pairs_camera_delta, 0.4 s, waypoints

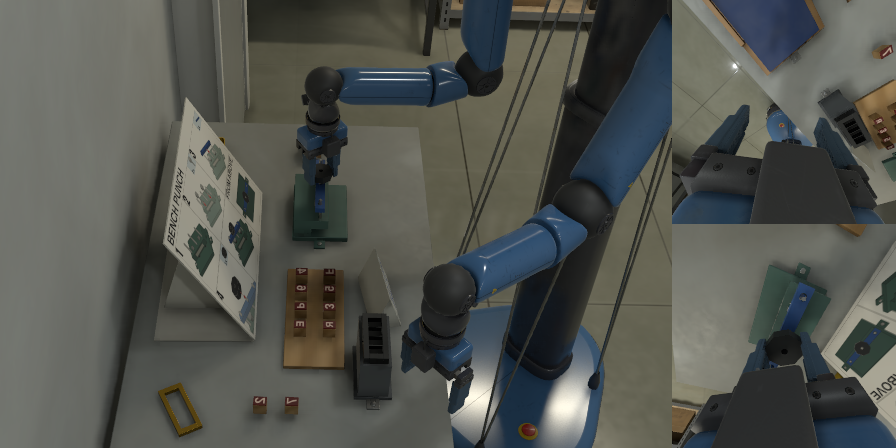R -32 -107 2000, -4 72 69, -85 35 -40, 46. L 155 255 1521, -4 72 69, -66 -54 52, 94. Base. Camera 1430, 4 -72 -69

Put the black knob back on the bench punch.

R: position x=-1 y=+5 z=+4 rotation rx=+0.0 ry=+0.3 rz=+0.4 grip=-10 | L: position x=+0 y=+0 z=+0 | base forward=+0 left=+0 turn_left=+0.0
